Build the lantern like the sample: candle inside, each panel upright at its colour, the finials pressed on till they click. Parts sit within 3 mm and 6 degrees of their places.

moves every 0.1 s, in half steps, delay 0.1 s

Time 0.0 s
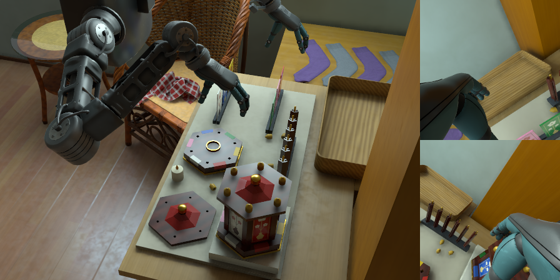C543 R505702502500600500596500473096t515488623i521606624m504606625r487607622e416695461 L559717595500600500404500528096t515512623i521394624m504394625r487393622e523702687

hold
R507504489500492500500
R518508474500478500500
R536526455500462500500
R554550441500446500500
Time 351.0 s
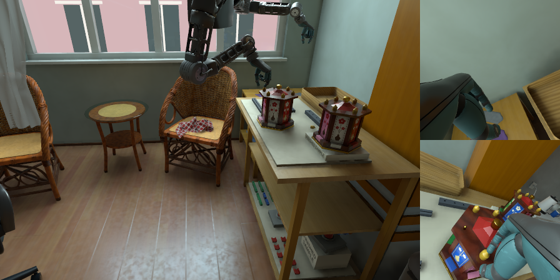C528 R570595587500600502586501450012t515526624i515564625m507544574r490540566e482568537 L666558720500600500403500474014t515474624i515432626m506456574r490460566e555505743

R496502500499500502500i499512502
R501492498500500500500
R504486500
R504484500i500496499
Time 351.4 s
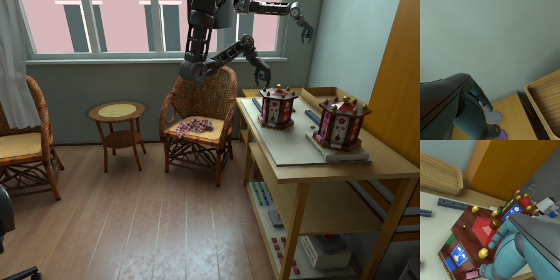C528 R569594587501600501586500450019t515526624i514577627m507544574r490540566e482569538 L666558720500600500403500474014t515474624i515432626m506456574r490460566e555505743

R512494494i501491498
R519504487i501491498
R519510487
R515514492
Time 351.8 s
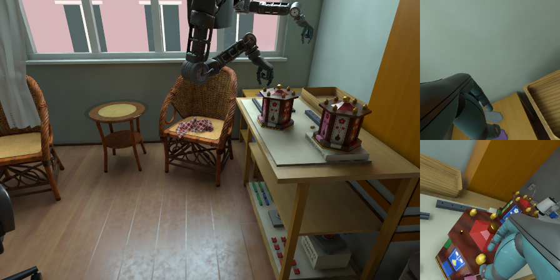C528 R572593585501600502586500449015t515526624i515569625m507544574r490540566e484569538 L666558720500600500403500474014t515474624i515432626m506456574r490460566e555505743

R508520497
R504524497e501498489
R499522497e499498488
R500518500
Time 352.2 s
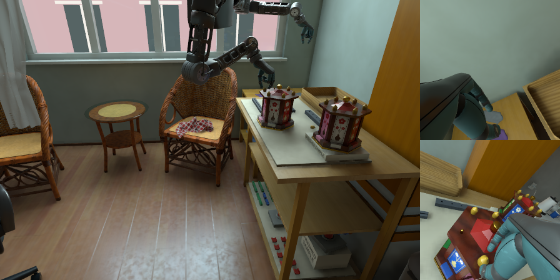C528 R574597584501600502586500450014t515526624i515568625m507544574r490540566e484569537 L666558720500600500403500474014t515474624i515432626m506456574r490460566e555505743

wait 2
R500500500
hold
Rt500504500i500496500
R498502499
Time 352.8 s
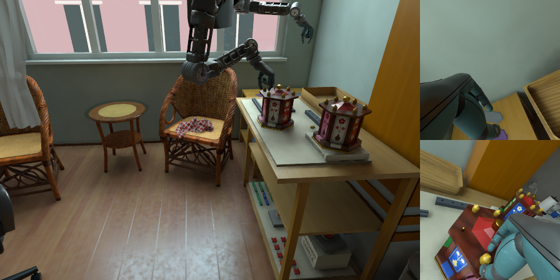C528 R574599584501600502586500450014t515526624i515568625m507544574r490540566e484569536 L666558720500600500403500474014t515474624i515432626m506456574r490460566e555505743

R498504499t500504500i500496500
Rt500504500i500496500
Rt500504500i500496500
Rt500504500i501495500
